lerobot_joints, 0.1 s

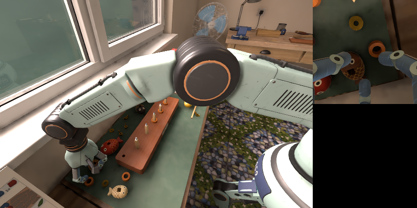R joints -19 60 52 -4 56 -20, 621 226 82, 4 1 -100, 75 66 4, 44, tips 0 -30 146, 26 15 147, -26 15 147. Torso joints 254. Base. Camera 291 363 592, 32 -71 -63, -92 -40 -1
{"j1.pos": -19.2, "j2.pos": 60.1, "j3.pos": 52.5, "j4.pos": -3.6, "j5.pos": 56.4, "j6.pos": -20.4, "grip.pos": 31, "thumb_x.pos": 0.0, "thumb_y.pos": -29.9, "thumb_z.pos": 146.4, "index_x.pos": 26.0, "index_y.pos": 15.0, "index_z.pos": 146.8, "middle_x.pos": -25.9, "middle_y.pos": 14.8, "middle_z.pos": 146.7, "t1.pos": 253.7, "forward.pos": 0.0, "left.pos": 0.0, "turn_left.pos": 0.0}

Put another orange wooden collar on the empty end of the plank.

{"j1.pos": -20.2, "j2.pos": 63.9, "j3.pos": 48.2, "j4.pos": -3.5, "j5.pos": 55.9, "j6.pos": -20.3, "grip.pos": 31, "thumb_x.pos": 0.0, "thumb_y.pos": -30.3, "thumb_z.pos": 146.4, "index_x.pos": 26.4, "index_y.pos": 15.3, "index_z.pos": 146.9, "middle_x.pos": -26.2, "middle_y.pos": 14.9, "middle_z.pos": 146.8, "t1.pos": 253.8, "forward.pos": 0.0, "left.pos": 0.0, "turn_left.pos": 0.0}
